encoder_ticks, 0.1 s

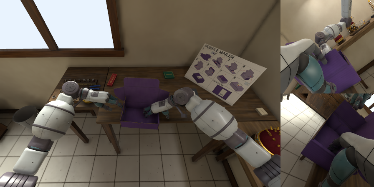R joints 33 39 -39 105 68 -67 -51, 556 -111 20, 11 0 -99, 7 100 1, 119, tips 22 -14 152, 30 130 153, 7 132 154. L joints 25 31 -12 96 103 -84 -79, 556 151 119, 3 -57 -82, 10 82 -56, 43, tips 21 -14 153, 22 -101 155, 8 -54 93. Torso joints 550. Base. Head 0 49. Camera 130 -1 728, 66 0 -75, 0 -100 0
2426,2489,1601,3248,2818,1286,1465,119,22,-14,152,30,130,153,7,132,154,2333,2402,1915,3138,3220,1093,1144,43,21,-14,153,22,-101,155,8,-54,93,550,0,0,2048,2047,2601

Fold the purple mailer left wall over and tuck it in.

2435,2485,1591,3242,2799,1272,1478,119,22,-14,152,30,131,153,6,130,156,2332,2380,1896,3144,3196,1114,1150,44,21,-14,153,21,-103,155,9,-54,93,550,0,0,2048,2047,2601
